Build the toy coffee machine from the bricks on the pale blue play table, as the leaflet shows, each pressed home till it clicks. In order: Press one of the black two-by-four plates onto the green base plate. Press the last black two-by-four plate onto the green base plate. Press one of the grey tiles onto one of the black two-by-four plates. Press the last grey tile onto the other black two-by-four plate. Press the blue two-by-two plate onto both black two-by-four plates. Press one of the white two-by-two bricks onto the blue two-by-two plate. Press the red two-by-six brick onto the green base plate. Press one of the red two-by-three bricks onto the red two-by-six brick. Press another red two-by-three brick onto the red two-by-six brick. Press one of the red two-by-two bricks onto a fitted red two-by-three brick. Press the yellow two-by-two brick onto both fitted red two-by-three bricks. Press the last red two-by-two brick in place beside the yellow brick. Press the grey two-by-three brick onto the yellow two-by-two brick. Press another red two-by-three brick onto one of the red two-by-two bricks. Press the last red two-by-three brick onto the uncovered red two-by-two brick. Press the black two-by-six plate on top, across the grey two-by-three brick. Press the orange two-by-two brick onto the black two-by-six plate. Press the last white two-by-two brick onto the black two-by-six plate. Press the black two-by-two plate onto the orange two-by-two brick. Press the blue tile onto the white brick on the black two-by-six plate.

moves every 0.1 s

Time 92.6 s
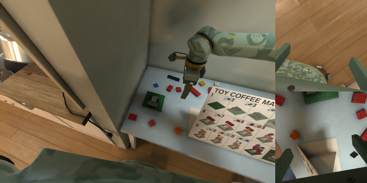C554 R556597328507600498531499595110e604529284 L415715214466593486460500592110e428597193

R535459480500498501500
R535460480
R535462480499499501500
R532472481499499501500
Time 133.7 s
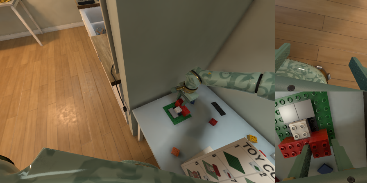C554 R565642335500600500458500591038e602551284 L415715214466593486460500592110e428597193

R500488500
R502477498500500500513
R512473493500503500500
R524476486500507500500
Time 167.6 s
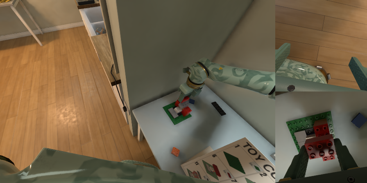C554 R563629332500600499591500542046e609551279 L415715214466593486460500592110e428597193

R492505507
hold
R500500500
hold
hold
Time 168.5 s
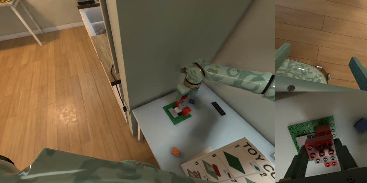C554 R562631334500600500591500542046e606553281 L415715214466593486460500592110e428597193

R500509500
R501509499
R501509499
R500507499
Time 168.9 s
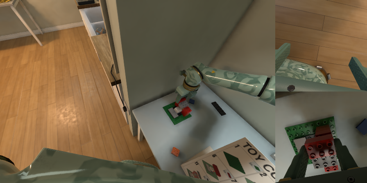C554 R563635333500600500591500542046e605555281 L415715214466593486460500592110e428597193

R500505500
R500504500
R500504500
R500505500
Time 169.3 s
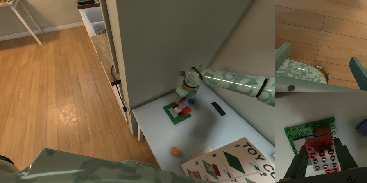C554 R563636334500600500591500542046e605556281 L415715215466593486460499592110e428597193

R500507500
R500509500
R500509499
R500508499
hold
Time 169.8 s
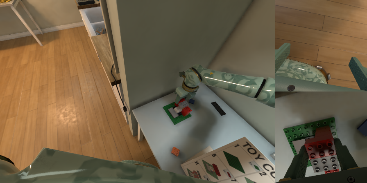C554 R563637334501600500591499542046e605557281 L415715215467593486460499592110e428597194

hold
R500504499
R500500499
R500499499
R500499500500500501510
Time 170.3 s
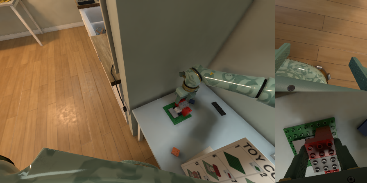C554 R563637333500600500591500542046e605556281 L414715214466593486460500592110e428597193

R499499500500500500508
R500499500500500500500
hold
R500498499
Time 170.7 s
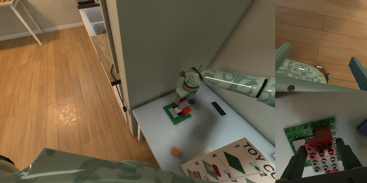C554 R563637333500600500591500542054e605556281 L415715214466593486460500592110e428597193

R499488499
R501477498500501500513
R510475488500507500500
R521479475500514500500
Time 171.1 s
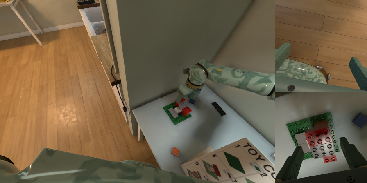C554 R565628330500600500593500536067e609552279 L415715214467593486460500592110e428597193

R531486462499521500500
R537492454498526500500
R539498450498527500500
R539502449498528500500
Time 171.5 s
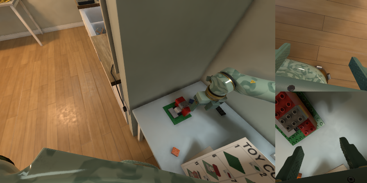C554 R580626311500600499600500501067e624550262 L415715214466593486460500592110e428597193

R539504448498528500500
R539504448498528500500
R538504448499527500500
R538505447498528500500
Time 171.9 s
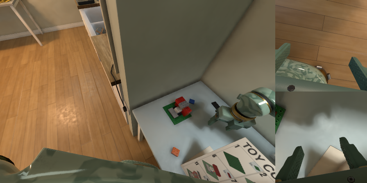C554 R596627289498600498592501461067e634547238 L415715214466593486460500592110e428597193

R536506447498527500500
R534506447498526500500
R533505446499526500500
R531505445499525500500
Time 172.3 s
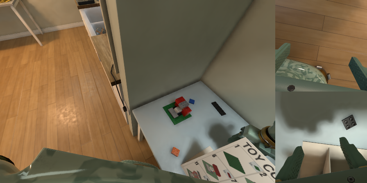C554 R610630267497600497571500429067e636540214 L414715214466593486460499592110e428597193

R530505444499525501500e491480448
R529505444499525501500
R528505444499525501500
R528505442499525500500
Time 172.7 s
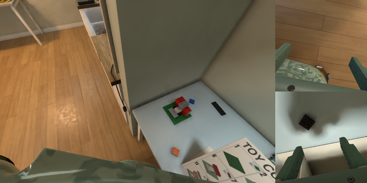C554 R623632244494600498540500408067e631531192 L414715214466593486460499592110e428597193

R527505443499525500500e480484461
R526506444499524501500e479488463
R527506444500524501500
R527506444500524501500
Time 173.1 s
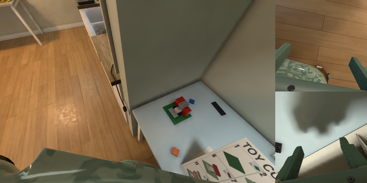C554 R634635220492600500505500400067e622526177 L415715214466593486460499592110e428597193

R527506443499524500500e481498475
R527507443499524500500e482504477
R527509444500524501500e484510480
R526511447500523501500e487515484
